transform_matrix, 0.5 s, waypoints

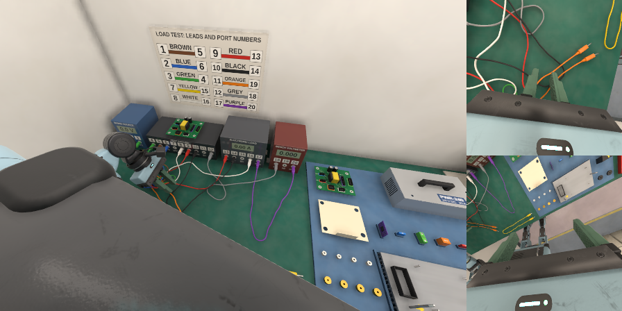R 377 -210 494, 0 0 -100, 0 -100 0, 110. L 323 393 87, 14 -46 -88, -96 -27 -2, 24. Base. Head 28 47. Camera 116 37 617, 60 31 -73, 46 -89 0
right matrix: 1.000 0.001 0.002 0.377 0.001 -1.000 -0.002 -0.210 0.002 0.002 -1.000 0.494; gripper: 0.110
left matrix: 0.228 -0.963 0.145 0.323 -0.846 -0.270 -0.460 0.393 0.482 -0.017 -0.876 0.087; gripper: 0.024
base: 0.000 0.000 0.000
head: 0.480 0.821

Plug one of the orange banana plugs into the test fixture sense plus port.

right matrix: 1.000 0.001 0.001 0.377 0.001 -1.000 -0.002 -0.210 0.001 0.002 -1.000 0.494
left matrix: -0.284 -0.947 -0.152 0.270 -0.824 0.322 -0.465 0.302 0.489 -0.007 -0.872 0.067
